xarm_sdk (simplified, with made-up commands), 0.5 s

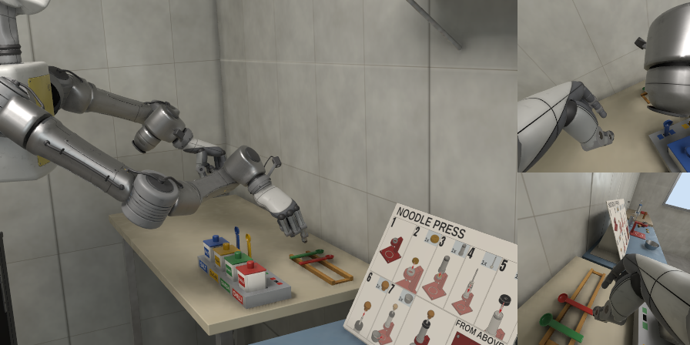R 751 -98 99, 34 15 -93, 38 -92 -1, 24, tips 14 22 134, 16 79 135, 7 47 80, -11 43 71. L 555 106 201, 16 -15 -98, -92 -39 -9, 17, tips 15 -28 134, 17 -74 136, 7 -47 80, -11 -44 71. Base. Camera 543 -1687 612, 7 98 -21, 99 -8 -6
right.set_servo_cartesian([750.7, -98.3, 98.6, -179.3, -21.9, 22.2])
right.set_gripper_position(197)
right.move_thumb(14.0, 22.5, 134.1)
right.move_index(16.4, 78.9, 135.4)
right.move_middle(7.0, 46.7, 79.8)
right.move_ring(-10.7, 43.1, 71.3)
left.set_servo_cartesian([555.1, 105.8, 201.5, -175.0, -11.5, -67.8])
left.set_gripper_position(136)
left.move_thumb(14.8, -27.6, 133.8)
left.move_index(16.6, -74.2, 135.7)
left.move_middle(7.0, -46.6, 79.8)
left.move_ring(-11.0, -43.6, 70.9)
base.move(0.0, 0.0, 0.0)

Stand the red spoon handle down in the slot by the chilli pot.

right.set_servo_cartesian([772.8, -81.1, 56.5, -179.9, -15.9, 19.5])
right.move_thumb(13.8, 22.6, 134.1)
right.move_index(15.7, 78.2, 135.4)
right.move_middle(7.0, 46.7, 80.0)
right.move_ring(-10.7, 43.0, 71.4)
left.set_servo_cartesian([554.5, 106.0, 200.9, -175.1, -11.5, -67.8])
left.move_thumb(15.1, -27.6, 133.8)
left.move_index(16.5, -74.0, 135.7)
left.move_middle(7.0, -46.7, 80.0)
left.move_ring(-11.0, -43.7, 70.6)
base.move(0.1, -0.1, 0.0)
